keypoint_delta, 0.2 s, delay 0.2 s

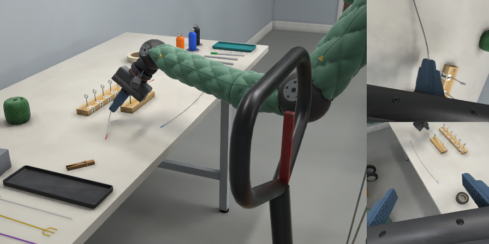R 264 276 1720, -64 58 -50, -70 -19 69, 110. L -220 563 1339, -62 78 -3, -76 -59 28, 0. Camera 612, -1 42 91, 100 2 0

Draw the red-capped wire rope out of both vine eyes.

R500500499500500501500499501 L470499433500499494500499493
